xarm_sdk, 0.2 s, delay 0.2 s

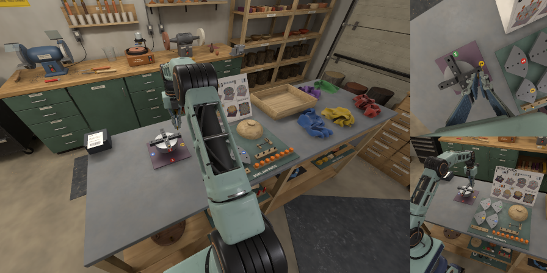R 672 -58 169, 0 0 -100, -17 -99 0, 6. Base. Camera -5 99 716, 66 -31 -68, -43 -90 0
arm.set_servo_cartesian([672.5, -58.5, 169.0, -179.9, -0.1, -9.7])
arm.set_gripper_position(39)
base.move(0.0, 0.0, 0.0)

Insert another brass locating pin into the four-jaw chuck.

arm.set_servo_cartesian([672.7, -59.5, 143.0, -179.8, -0.1, -9.8])
arm.set_gripper_position(0)
base.move(-0.3, -0.1, 0.0)
